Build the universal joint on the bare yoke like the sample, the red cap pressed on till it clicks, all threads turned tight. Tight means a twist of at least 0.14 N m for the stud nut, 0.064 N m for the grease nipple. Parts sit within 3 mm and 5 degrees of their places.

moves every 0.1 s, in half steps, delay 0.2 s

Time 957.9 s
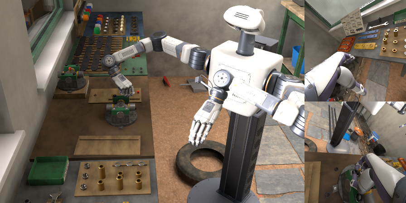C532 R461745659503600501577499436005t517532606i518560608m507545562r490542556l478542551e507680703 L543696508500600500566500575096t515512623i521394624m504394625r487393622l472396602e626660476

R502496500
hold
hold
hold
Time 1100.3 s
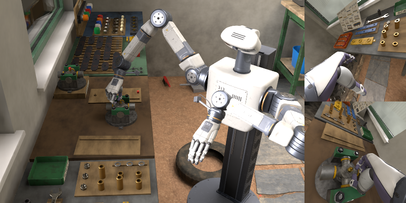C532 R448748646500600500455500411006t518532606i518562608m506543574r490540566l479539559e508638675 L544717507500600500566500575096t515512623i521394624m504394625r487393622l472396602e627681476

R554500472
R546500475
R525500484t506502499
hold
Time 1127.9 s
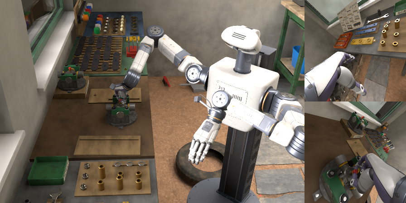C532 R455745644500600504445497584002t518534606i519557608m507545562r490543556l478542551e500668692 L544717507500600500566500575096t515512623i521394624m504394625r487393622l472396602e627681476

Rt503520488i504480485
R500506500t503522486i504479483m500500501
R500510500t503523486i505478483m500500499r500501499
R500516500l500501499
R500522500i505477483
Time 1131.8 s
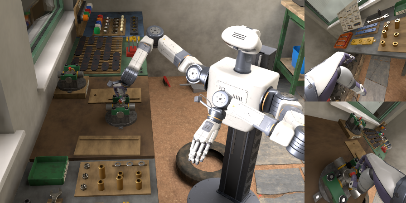C532 R453740644504600505449497586010t518529606i518565608m506543574r490540566l479539560e499670691 L545717507500600500566500575096t515512623i521394624m504394625r487393622l472396602e627681476

R466502499507518485500e462532467
R468502502505518484500e469504461
R468508500505520482500e470474448
R466512497506522480500e469452429
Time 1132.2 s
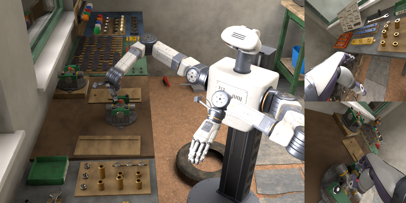C532 R445739643518598509462498592010t518529606i518565608m506543574r490540566l479539560e490678684 L544717507500600500566500575096t515512623i521394624m504394625r487393622l472396602e627681476

R464520495506522478500e468450415
R464532497504526476500e464460399
R466542497504528476500e462486397
R472544500502524480500e467508413
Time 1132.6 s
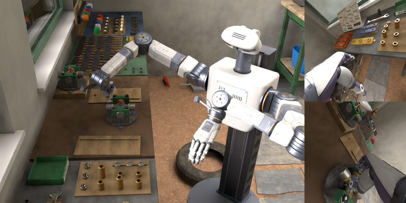C532 R438741643534594509477499597010t518529606i518565608m506543574r490540566l479539560e483670670 L544717507500600500566500575096t515512623i521394624m504394625r487393622l472396602e627681476

R480540500501516484500
R490526501501508492500
R498514502e495504484
R502506502
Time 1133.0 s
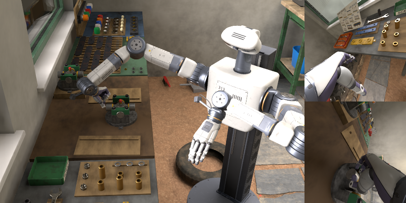C532 R433749642549587503494500600010t518529606i518565608m506543574r490540566l479539560e476670652 L544717507500600500566500575096t515512623i521394624m504394625r487393622l472396602e627681476

hold
R500500500
hold
hold
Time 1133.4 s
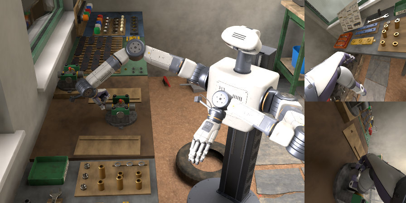C532 R433751642550587503495500600010t518529606i518565608m506543574r490540566l479539560e475671649 L544717507500600500566500575096t515512623i521394624m504394625r487393622l472396602e627681476

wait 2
R502504500t500502500i500499500
R504510500t501508497i501493497m500500499r500501498l500500498
R506514498t500503499i500497499m501500500r500501500l500500499
R508512499t500508497i501492497m500500498r500501498l500500498
R510506499t500499501i500499501m500500501r500500501l500500501
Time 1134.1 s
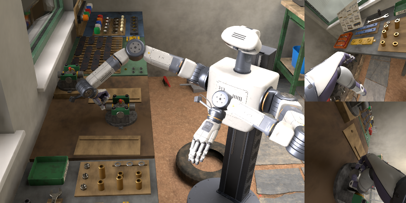C532 R433752643550587503495500600006t518532606i518562607m506543574r490540565l479539559e475671650 L544717507500600500566500575096t515512623i521394624m504394625r487393622l472396602e627681476

R508502501t500504499i501495499m500500498r500500499l500500499
R506500500t499496502i499504502m500500502r500500502l500500501
hold
Rm500501503
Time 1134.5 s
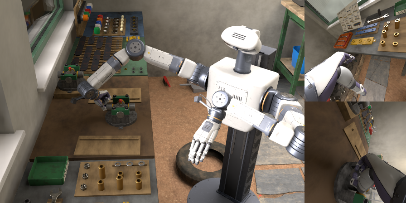C532 R435754642550587503495500600000t518536605i519557606m506543572r490540565l479539559e475671651 L544717507500600500566500575096t515512623i521394624m504394625r487393622l472396602e627681476

R502502500t499497501i499503501
Rt500497501m499501502
R500502500i500502501m499500502
R496502500t500498501
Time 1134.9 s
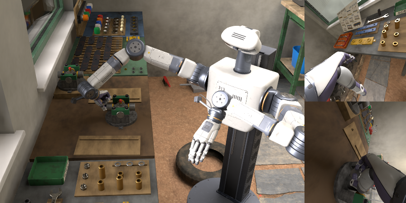C532 R435754642550587503495500600005t518533606i518561607m507544574r490541566l478539559e476671651 L544717507500600500566500575096t515512623i521394624m504394625r487393622l472396602e627681476

R494502502m500500502
R494502500t500501500i500499500
R496500500
Rm500500499
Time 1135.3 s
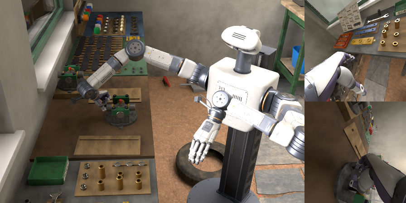C532 R434754642550587503495500600007t518531607i518563608m506544576r490541566l478539559e475671650 L544717507500600500566500575096t515512623i521394624m504394625r487393622l472396602e627681476

hold
hold
R492500499
R482500499
R474490498
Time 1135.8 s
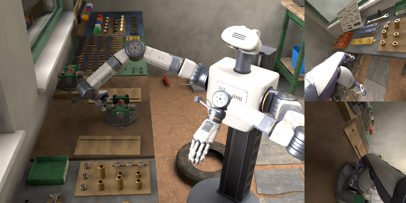C532 R433754642550587503495500600006t518532607i518562608m506544575r490541566l478539559e475671650 L544717507500600500566500575096t515512623i521394624m504394625r487393622l472396602e627681476

R472474498
R478450498e502480478
R488428499e509462485
R496410498500500500500e516454499
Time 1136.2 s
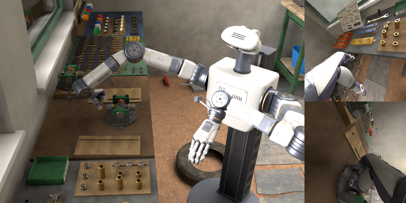C532 R428750642550587503495500600006t518532607i518562608m506544575r490541566l478539559e474672646 L544717507500600500566500575096t515512623i521394624m504394625r487393622l472396602e627681476

R506404498e520448504
R524412498e528438506
R543424493e535438519
R561432489e540438531
